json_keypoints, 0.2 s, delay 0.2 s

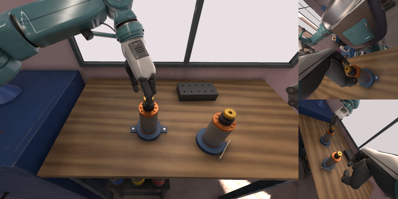R 333 -284 1075, 0 0 -100, 87 50 0, 5, tips 18 33 106, 18 62 107, 6 43 74. L 445 26 1021, 1 -1 -100, 82 57 0, 30, tips 15 -16 124, 15 -79 125, 6 -43 74. Base. Head 1 46. Camera 189 1 1267, 69 1 -72, 2 -100 0
{"right": {"points": [332.6, -284.8, 1195.3, 322.0, -290.6, 1075.3, 343.5, -278.2, 1075.4], "thumb": [18.1, 32.8, 106.1], "index": [18.4, 61.6, 107.5], "middle": [5.9, 43.5, 73.9]}, "left": {"points": [443.4, 27.9, 1140.5, 465.4, 40.7, 1020.6, 424.2, 12.2, 1020.5], "thumb": [14.9, -16.2, 124.1], "index": [15.1, -79.3, 125.0], "middle": [6.3, -43.3, 74.0]}, "base": [0.0, 0.0, 0.000], "head": [0.017, 0.804]}

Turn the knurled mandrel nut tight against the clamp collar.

{"right": {"points": [332.6, -284.7, 1195.3, 322.1, -290.6, 1075.3, 343.6, -278.1, 1075.4], "thumb": [18.0, 32.8, 106.1], "index": [19.0, 61.2, 107.3], "middle": [5.8, 43.8, 74.0]}, "left": {"points": [468.5, 41.5, 1139.8, 487.7, 57.2, 1019.8, 452.3, 23.3, 1019.8], "thumb": [15.0, -16.2, 124.1], "index": [14.7, -75.7, 125.1], "middle": [6.4, -43.4, 74.2]}, "base": [-0.2, 0.0, 0.000]}
